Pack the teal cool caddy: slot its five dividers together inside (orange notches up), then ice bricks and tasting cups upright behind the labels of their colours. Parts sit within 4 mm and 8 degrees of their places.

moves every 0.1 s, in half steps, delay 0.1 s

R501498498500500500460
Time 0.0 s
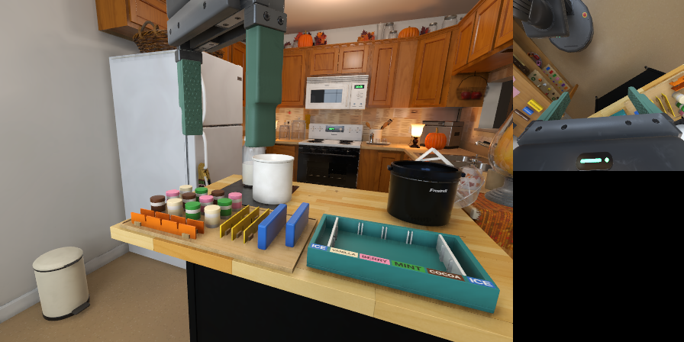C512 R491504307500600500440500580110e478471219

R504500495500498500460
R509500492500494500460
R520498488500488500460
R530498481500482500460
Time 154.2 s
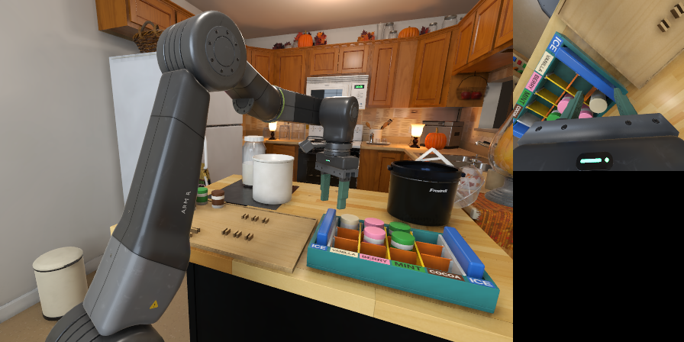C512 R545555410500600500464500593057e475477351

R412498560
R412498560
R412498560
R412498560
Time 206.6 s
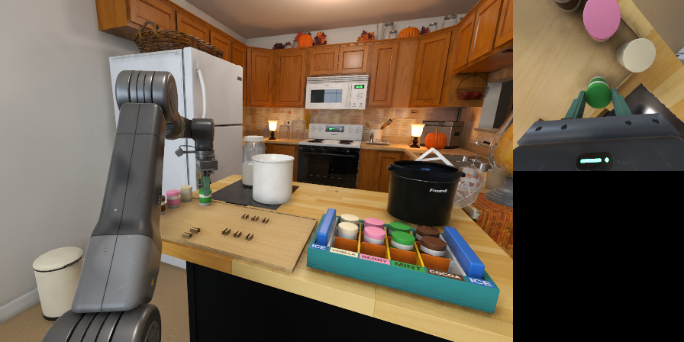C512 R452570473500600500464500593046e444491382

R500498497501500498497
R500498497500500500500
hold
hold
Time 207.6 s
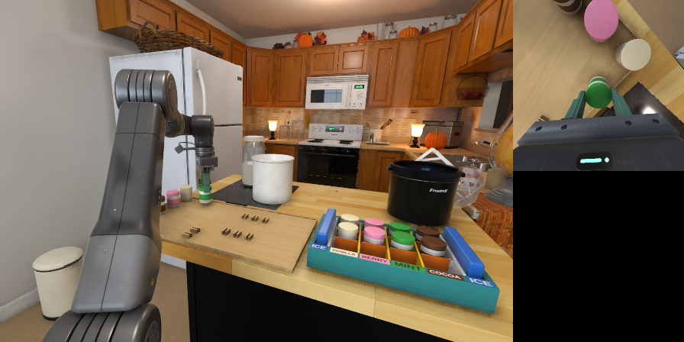C512 R453566473500600500464500593046e444490382

R510408487
R526410477
R552436457
R574468438
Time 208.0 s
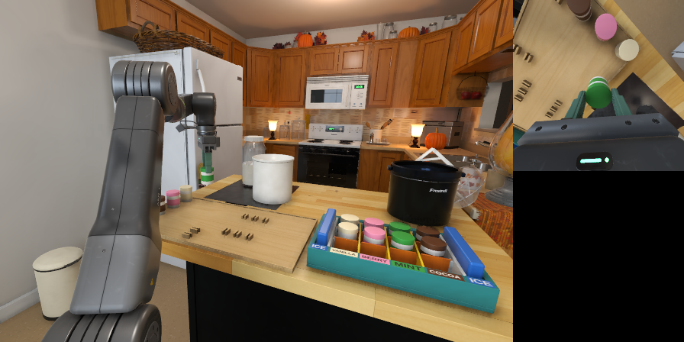C512 R459546467500600501464499593046e447485375

R587486428
R587494428
R587498428
R587498428
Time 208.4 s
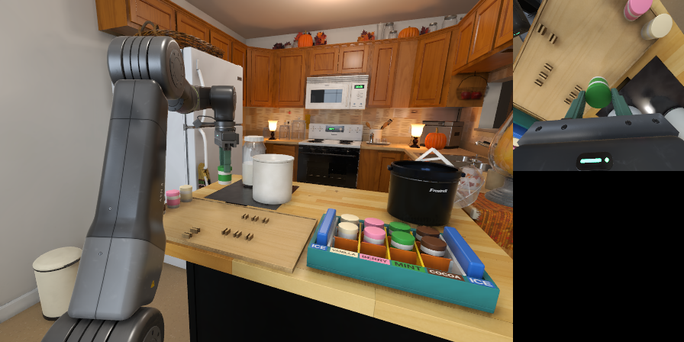C512 R478545452500600501464499593046e454479362

R587498428
R587498428
R587498428
R587498428
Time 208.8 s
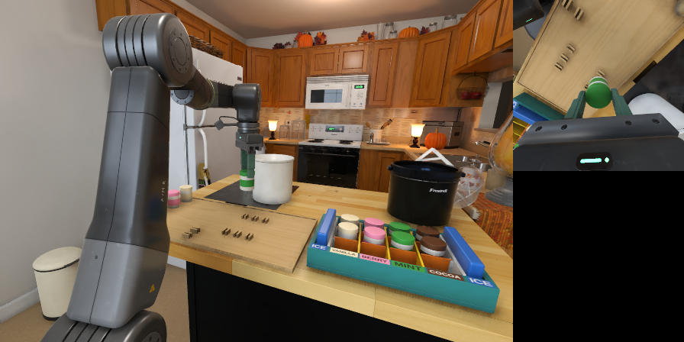C512 R497545436500600501464499593046e459475352

R587498428
R587498428
R587498428
R587498428
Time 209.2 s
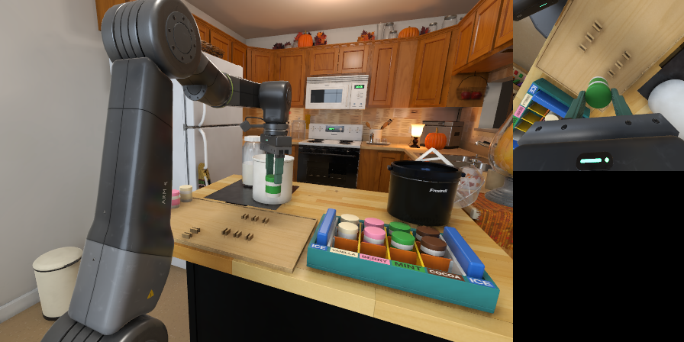C512 R514545423500600501464499593046e462474347

R586498430
R586500430
R587500428
R587498428
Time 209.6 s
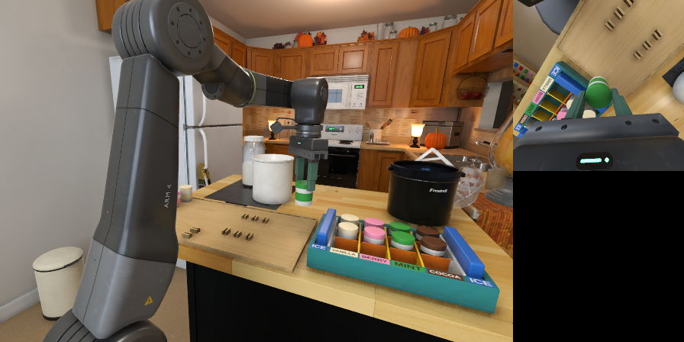C512 R536545405500600501464499593046e469474343

R586498430
R586498430
R586500430
R586498430
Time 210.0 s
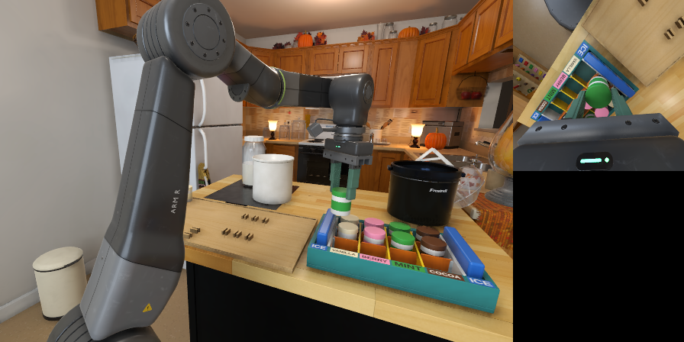C512 R556545390500600501464499593046e477475342

R584502429
R583506430
R574514438
R561520449
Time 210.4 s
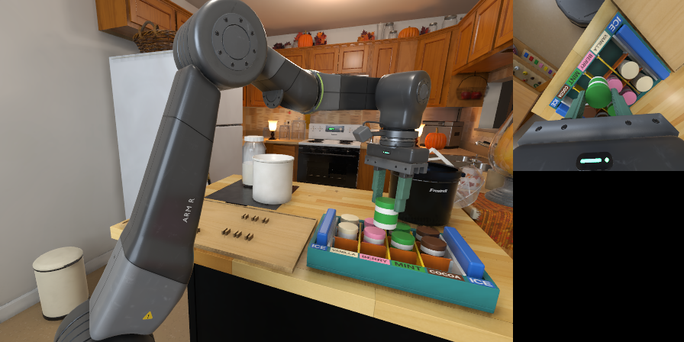C512 R572546376500600500464499593046e486478341

R538522468
R517522485
R502512494
hold
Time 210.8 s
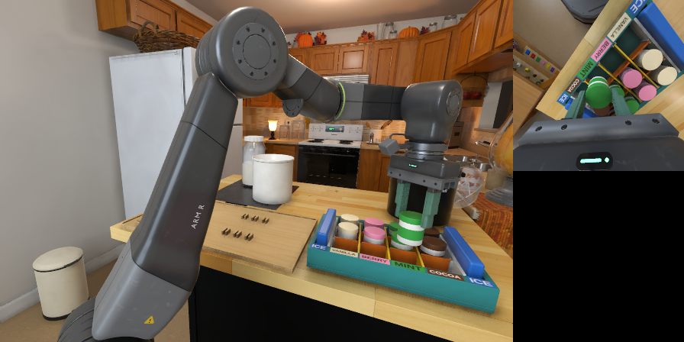C512 R580551370500600500464500593046e493481341

R497498500
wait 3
R497498500
R496498502
hold
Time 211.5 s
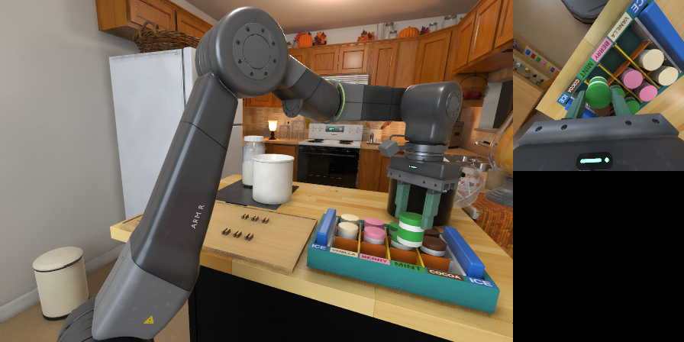C512 R580551370500600500464500593046e492480341

hold
hold
R498510499
R498524499
R497544500
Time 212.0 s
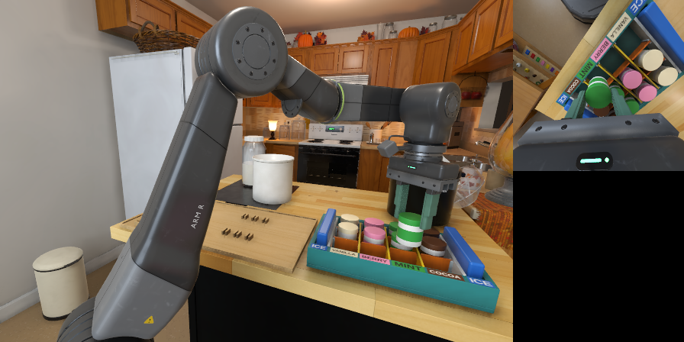C512 R580553370500600500464500593046e493481341

R497560500
R497558500
R498546499
R498530499
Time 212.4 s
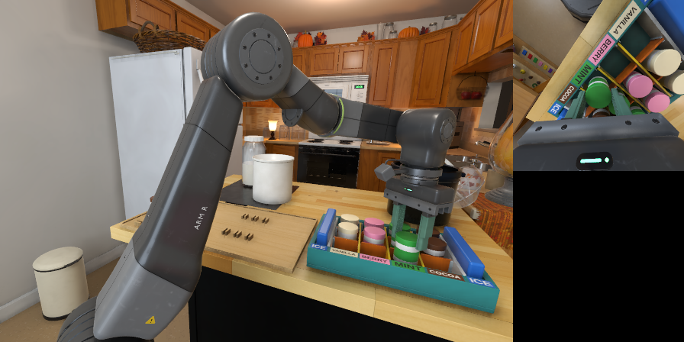C512 R579564371500600500464500593046e494482342

R498520499500500500511
R498510499
hold
hold
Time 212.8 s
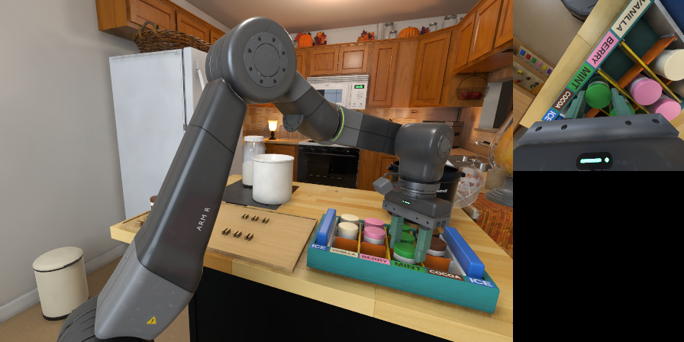C512 R580569370500600500464500593047e496482343

hold
hold
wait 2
R497486500
R496472499
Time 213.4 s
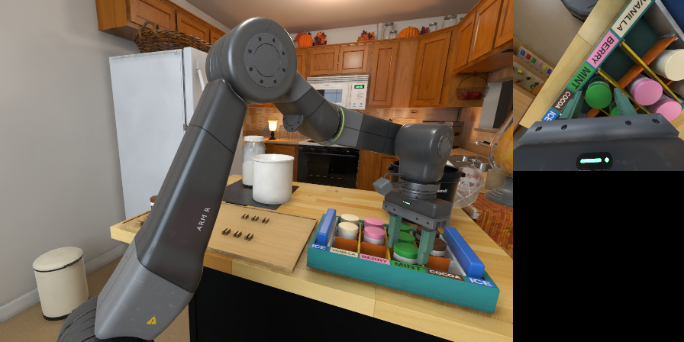C512 R580569370500600500464500593057e495482343

R490452503
R477438510
R446448524
R416466539
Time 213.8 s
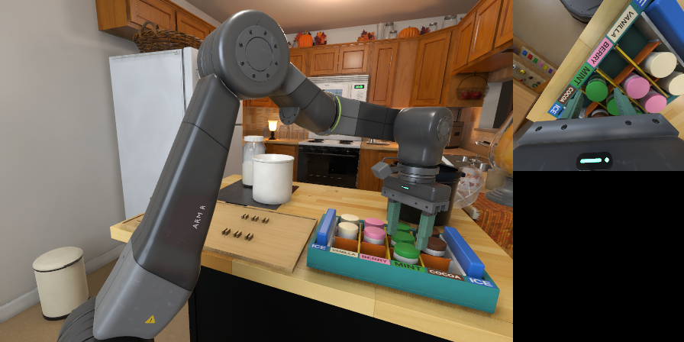C512 R576559372500600500464500593057e489479341

R403482546
R402492547
R403498546
R401498545
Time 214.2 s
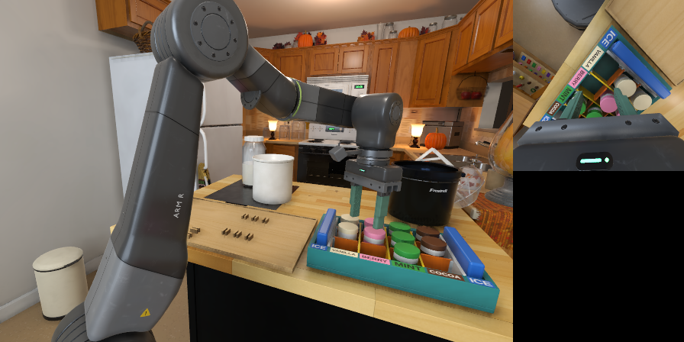C512 R555556382500600500464500593057e474474339

R401498545
R401498545
R401498545
R403498546
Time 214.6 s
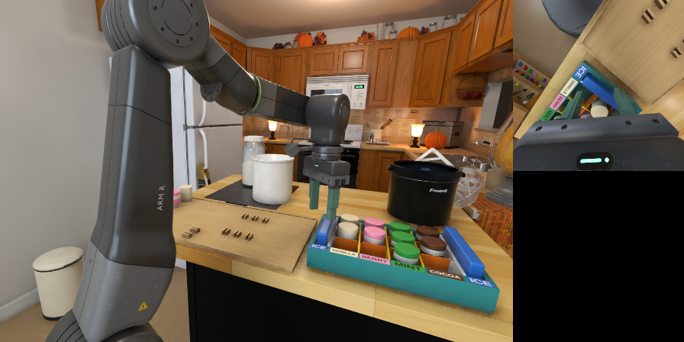C512 R536555391500600500464500593057e466472336

R403500546
R403498546
R403498546
R403498546
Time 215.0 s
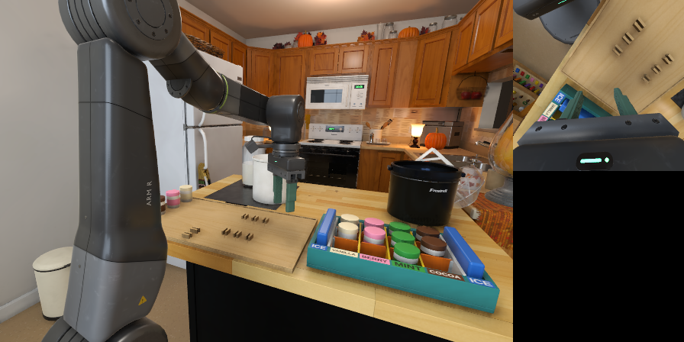C512 R512555403501600500464500593057e457470332

R403500546
R403498546
R403498546
R403498546
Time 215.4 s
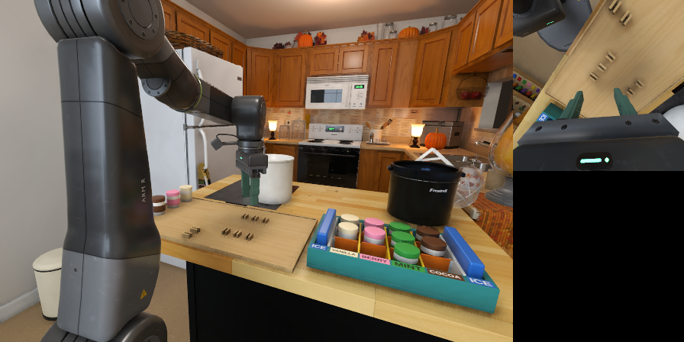C512 R493555412501600500464500593057e454470332

R405498547
R405498547
R405500547
R403498549
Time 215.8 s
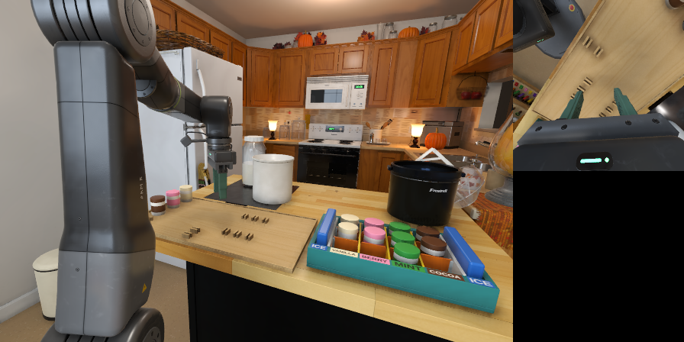C512 R471555423501600500464500593057e451471336

R405498547
R403498546
R403500546
R405500547
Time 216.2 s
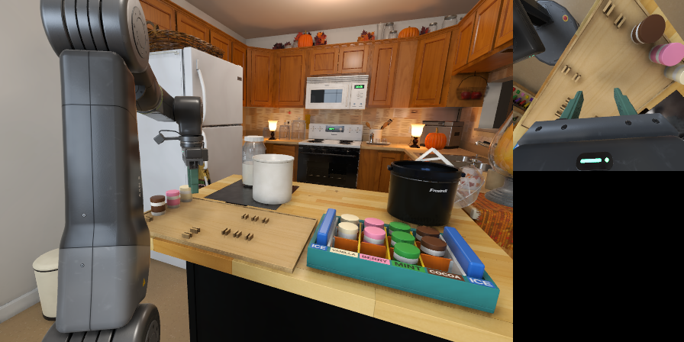C512 R446555435500600500464500593057e445473346

R406500545
R407504544
R418514537
R432522531
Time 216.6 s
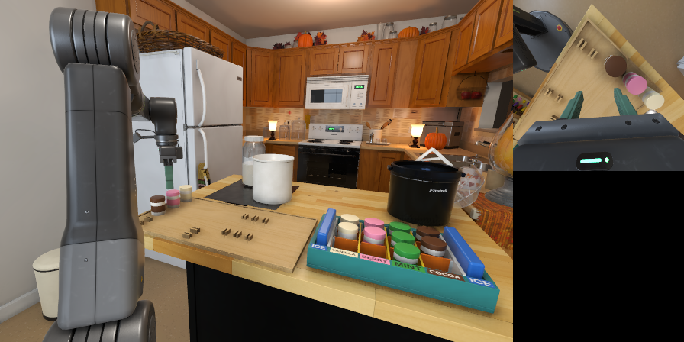C512 R425556445500600500464500593057e437477357

R460524519
R484520508
R497510500
hold
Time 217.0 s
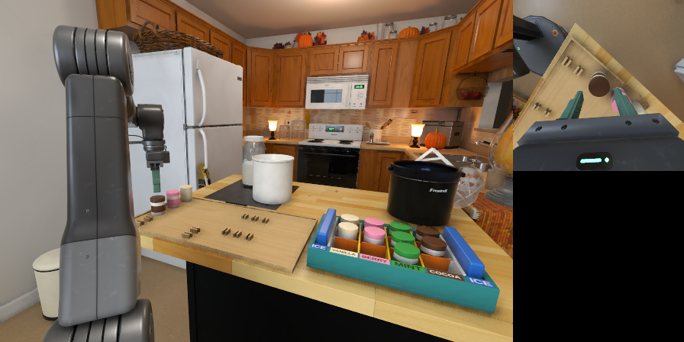C512 R417561449500600500464500593057e434479360

R501500498
R501500498
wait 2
R504500498
hold
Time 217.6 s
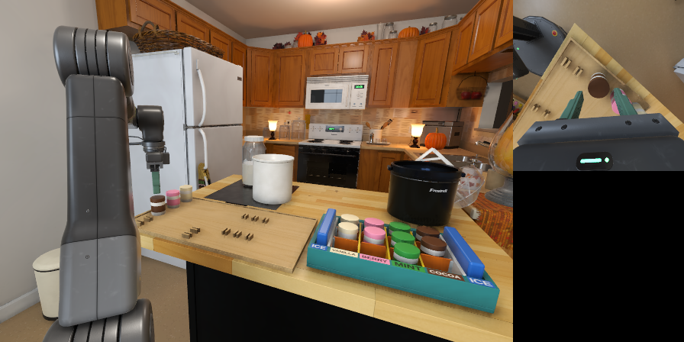C512 R417561449500600500464500593057e434479360

hold
hold
R501506498
R500516500
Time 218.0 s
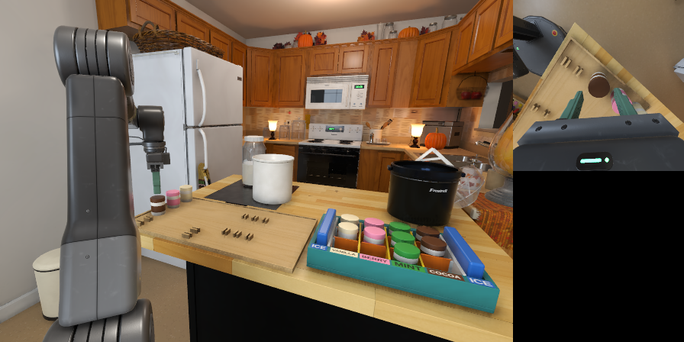C512 R418562449500600500464499593057e434479360

R498530499
R498538499
R500532500
R501520498
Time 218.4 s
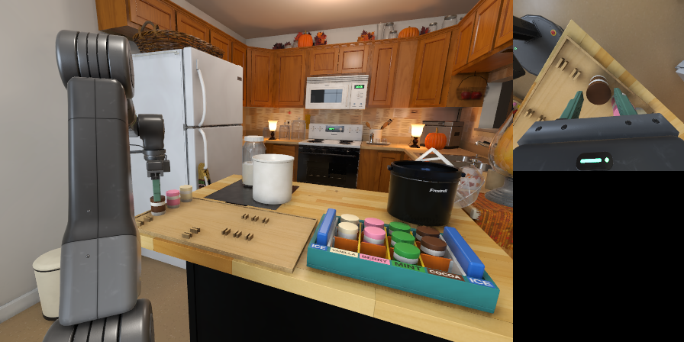C512 R417569449500600500464500593057e433480363

R502510497
R501502498
hold
R501498498500500500486
hold
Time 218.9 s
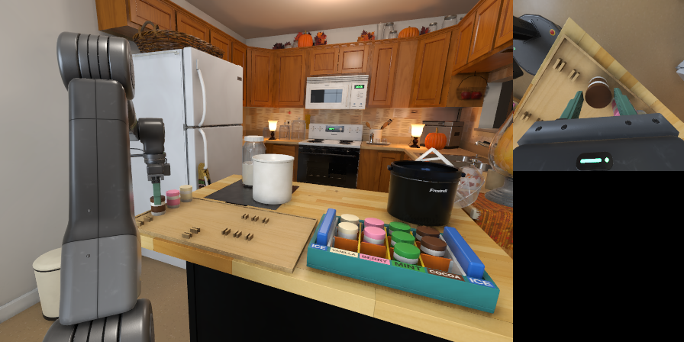C512 R417570449500600500464500593057e433480363

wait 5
R501498498500500500497
hold
hold
R501488498
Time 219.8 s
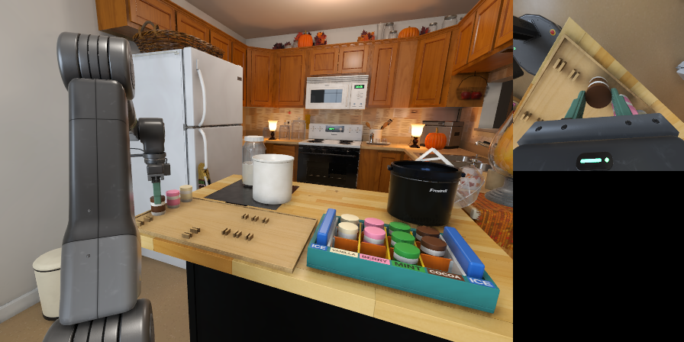C512 R417570449500600500464500593046e433480363

R501472498
R501446498
R502424497
R511410493
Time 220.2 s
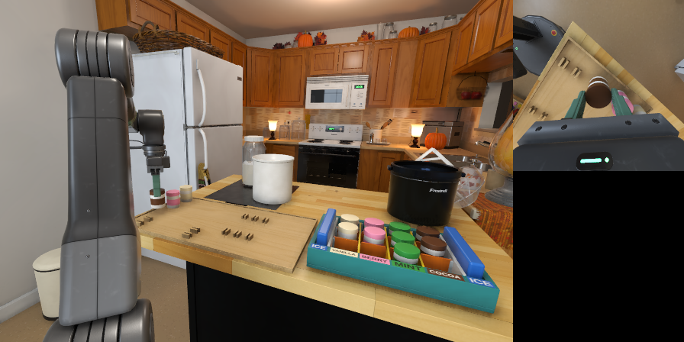C512 R417559449500600500464500593046e434479360

R526410487
R556436470
R585466457
R598484453
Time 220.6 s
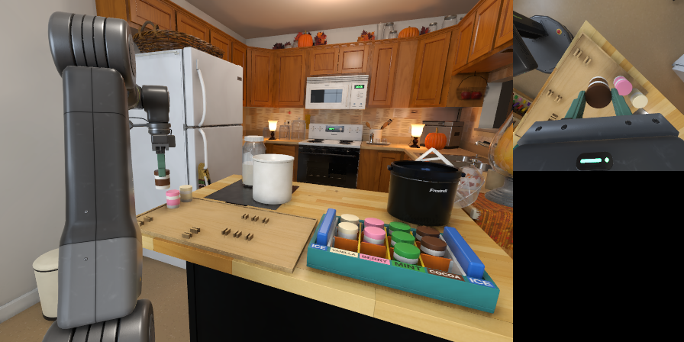C512 R429545443500600500464499593046e440475352

R601494452
R598500453
R600500451
R600498451
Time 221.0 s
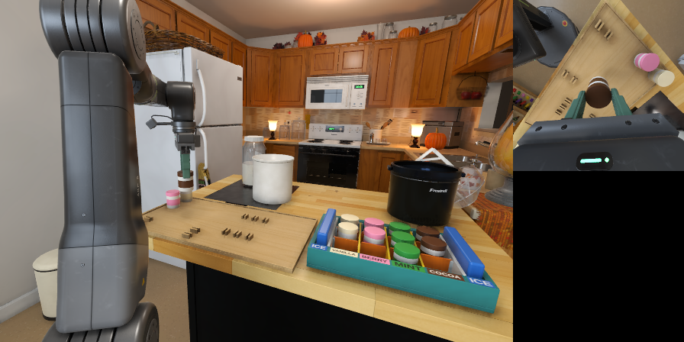C512 R448545434499600500464499593046e446472344

R600498451
R598498453
R598500453
R600500451
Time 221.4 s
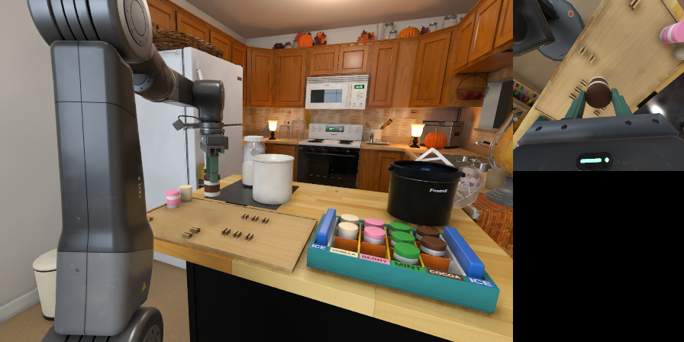C512 R473545422499600500464499593046e451470334

R600498451
R600498451
R600498451
R598500453
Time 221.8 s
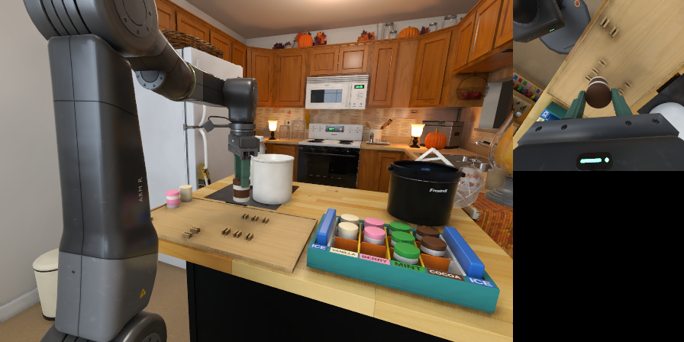C512 R495545411499600500464499593046e454470330

R598500453
R600498454
R600498454
R600500451
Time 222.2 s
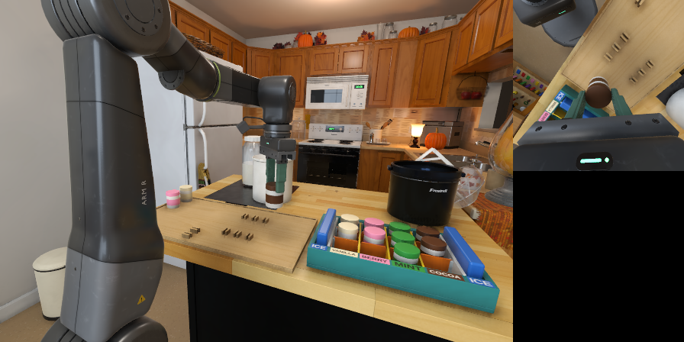C512 R517545401499600500464499593046e458470331

R600500451
R600500454
R600498454
R600498454
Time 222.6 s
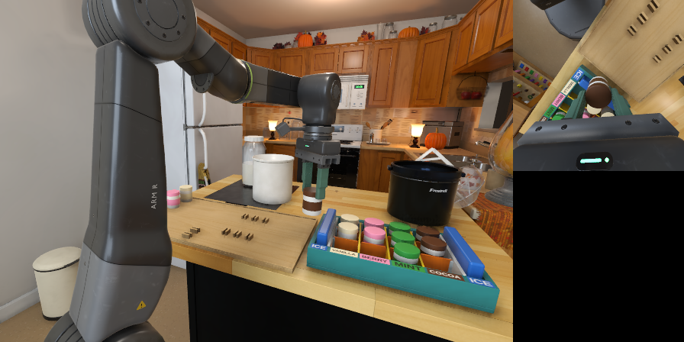C512 R539545390500600500464500593046e466472335

R598500453
R598500453
R598500453
R598500453
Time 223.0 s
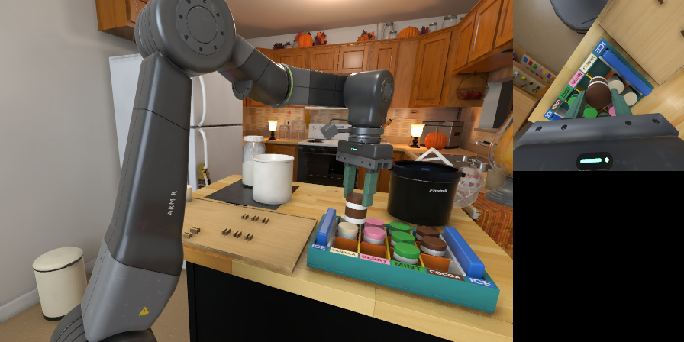C512 R561545380500600500464500593046e479475339

R597498451
R597500451501500498500
R594506455
R583514459
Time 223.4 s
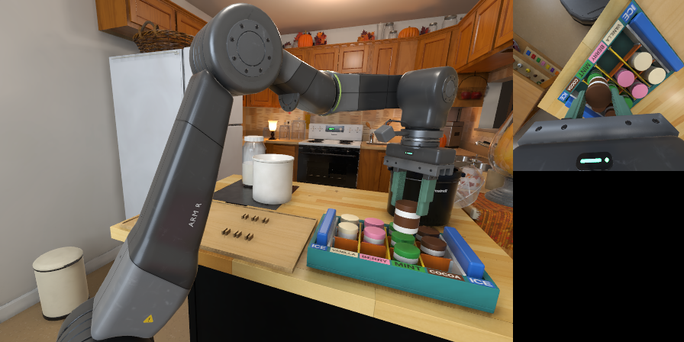C512 R583546369500600501464499593046e495482341

R567520466
R540522478
R517522491
R502512497
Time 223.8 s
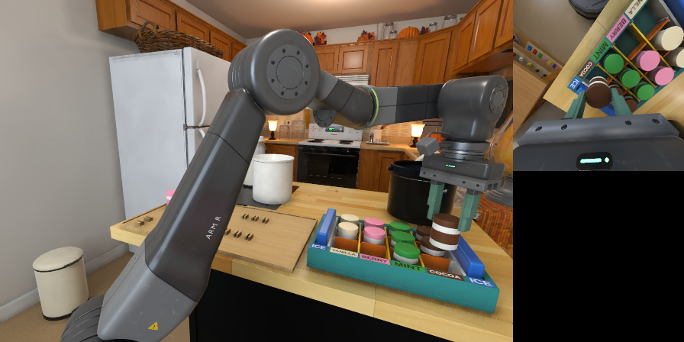C512 R593550364500600501464499593046e503486342

hold
hold
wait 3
R496498502
R496496502
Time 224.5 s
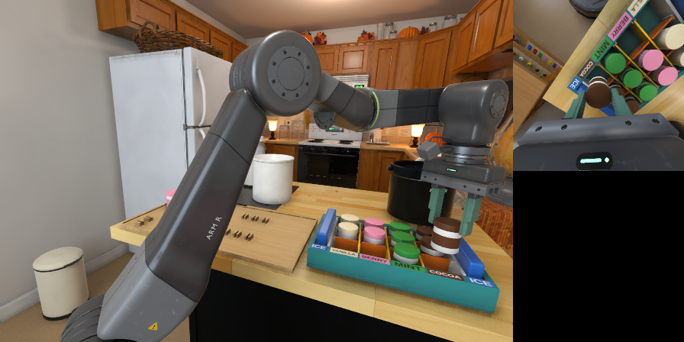C512 R594551364500600500464500593046e504486342

R496496502
hold
hold
hold
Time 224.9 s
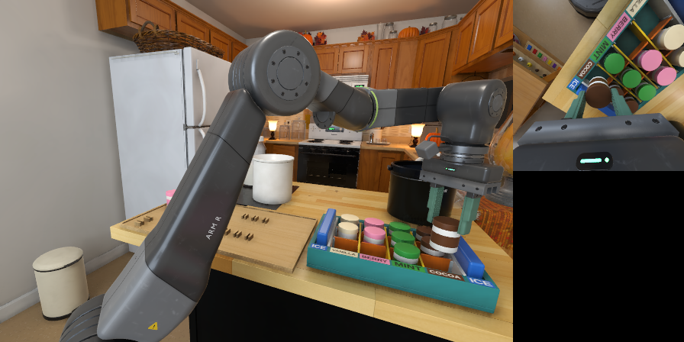C512 R593551365500600500464500593046e503486342

R498510499
R497524498
R497544498
R497560500
R497560500
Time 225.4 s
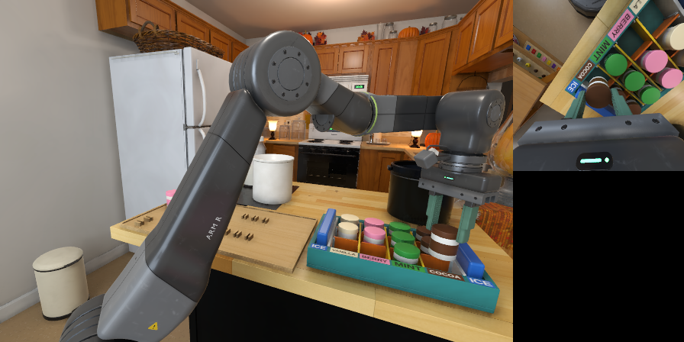C512 R593559364500600500464500593046e504487342

R497546500
R497532500
R497522500500500500511
R498510499
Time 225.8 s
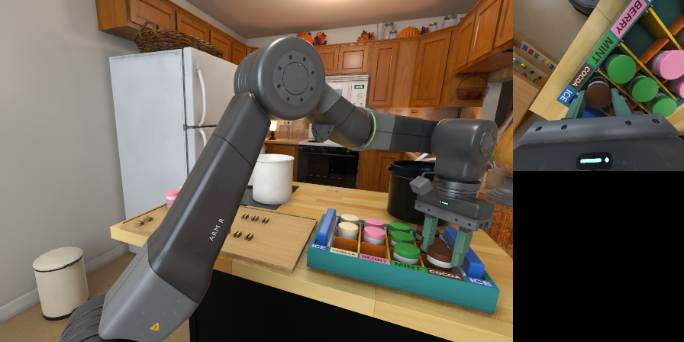C512 R593568364500600500464500593046e505488343

hold
hold
hold
hold
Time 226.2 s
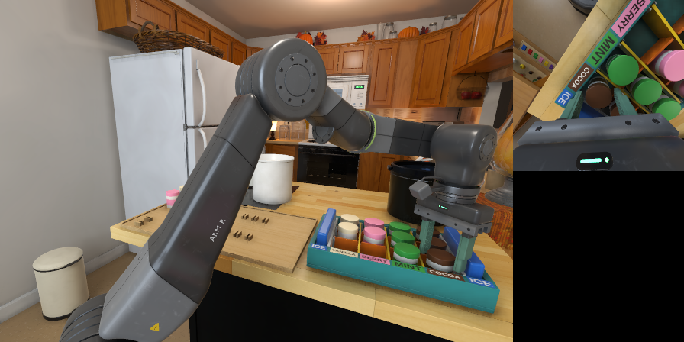C512 R593569364500600500464500593057e506488343

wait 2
R497486500
R496470502
R488450506
R474440513
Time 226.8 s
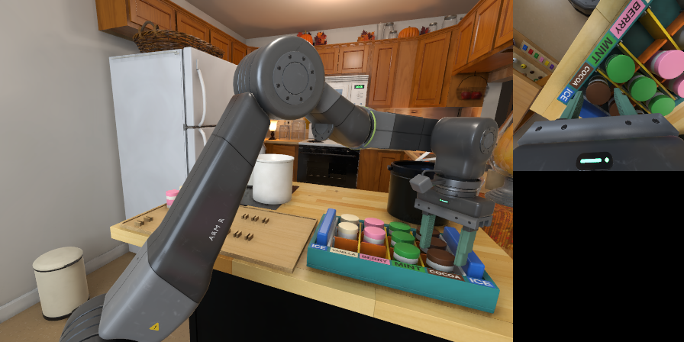C512 R592563365500600500464500593057e504487343

R447450529
R419468545
R406484555
R403492556
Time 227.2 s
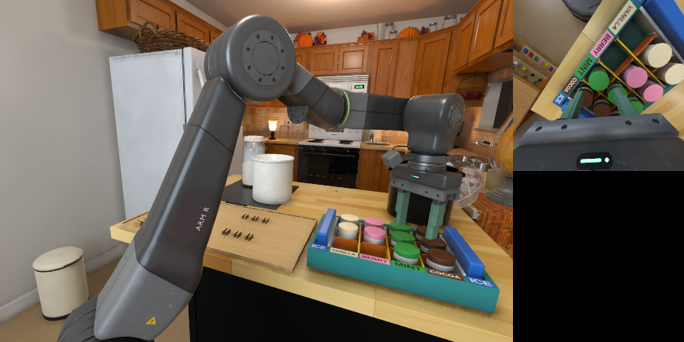C512 R577556374500600500464500593057e491480342

R403496556
R403498556
R406498555
R406498555
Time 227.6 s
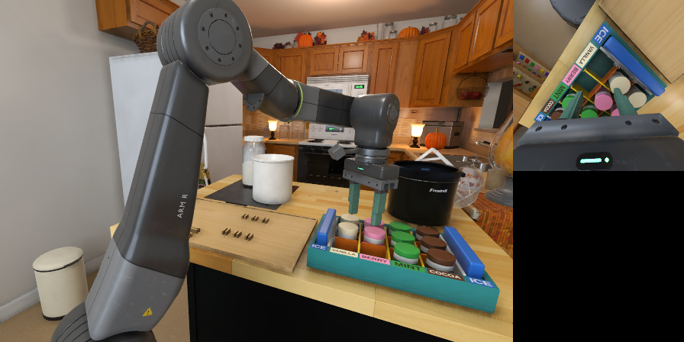C512 R558555385500600500464500593057e481476342

R404498554
R404498554
R404498554
R404498554
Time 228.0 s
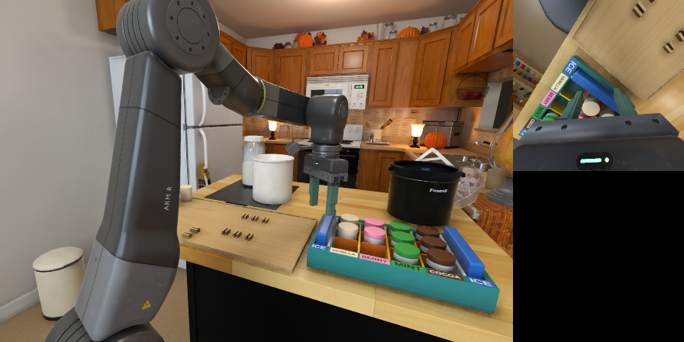C512 R535555400500600500464500593057e467473340

R406498555
R407498554
R407498554
R404498554
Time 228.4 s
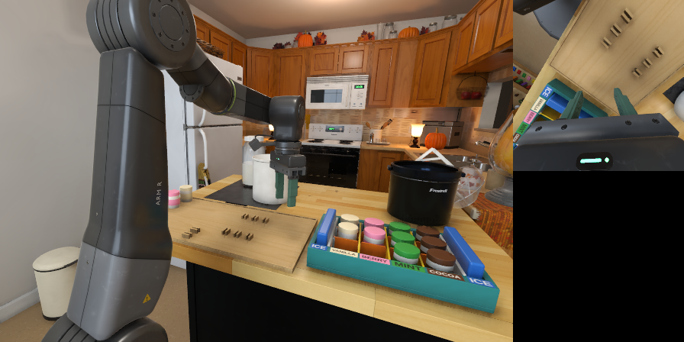C512 R514555412501600500464500593057e461472340

R404498554
R407498554
R407498554
R406500555
